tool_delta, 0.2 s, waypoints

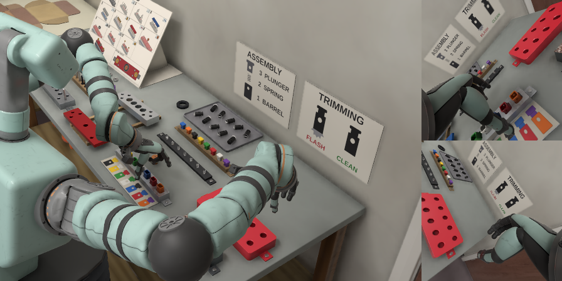R 172 741 780, 0 100 0, 56 0 83, 37, tips 13 14 105, 18 65 105, 3 64 106. L -134 861 1018, 1 100 1, -83 2 -56, 59, tips 13 9 103, 13 -88 104, 5 -37 66. Base. Camera 934, 2 60 80, 100 -3 0

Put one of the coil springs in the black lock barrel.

R500500500500500500501t500500500i500500501m500500500 L500500500500500500501t500502499i500500500m500500497 B500500500
